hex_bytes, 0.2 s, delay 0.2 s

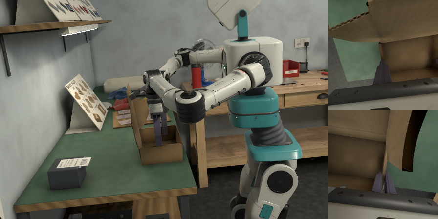R -41 521 1556, 0 100 0, -7 0 100, 9. L -62 479 1305, 0 100 0, -7 0 100, 0. Base. Camera 568, -2 26 97, 100 8 0

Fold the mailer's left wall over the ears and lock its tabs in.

800800800800800800FFF80A7F78137EE800802FFF800800800
